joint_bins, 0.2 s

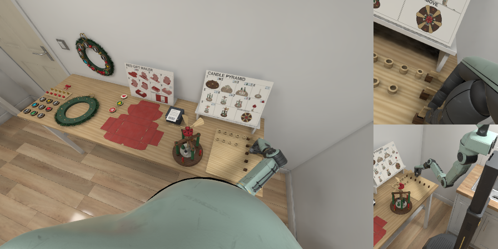R joints 35 19 75 28 -63 -27, 640 -249 76, 8 20 -98, 98 -17 5, 0, tips 20 46 149, 23 63 151, 8 53 77, -13 50 69. Torso joints 784. Base. Camera 101 22 936, 57 18 -80, 30 -95 0

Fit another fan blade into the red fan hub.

123 121 145 122 122 140 0 128 128 128 128 128 128 128 128 127 128 129 127 128 128 128 128
